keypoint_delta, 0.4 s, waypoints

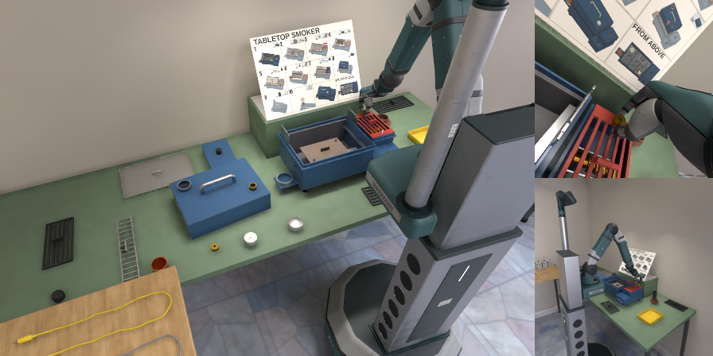R 363 803 1216, 0 100 1, -21 -1 98, 10, tips 14 29 125, 17 62 126, 7 45 69. Base. Camera 960, -2 69 72, 100 3 0

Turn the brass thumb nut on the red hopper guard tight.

R500500500501499492498499506t500495500i501506500m500500500 B500500500
